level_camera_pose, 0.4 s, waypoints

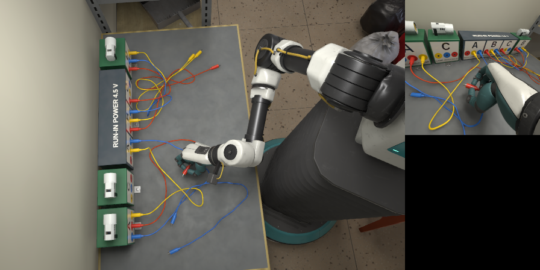R -52 1023 184, -30 89 -34, -83 -7 56, 0, tips 18 36 106, 18 56 108, 7 44 63, -10 41 56, -22 40 51. Base. Camera 1094, 0 96 29, 100 0 0
R487756296470589466417493556000t500500500i500500500m500500500r500500500l500500500 B500500500

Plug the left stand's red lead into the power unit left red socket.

R475751300459590486440485578000t503526481i506475480r500502499l500501500
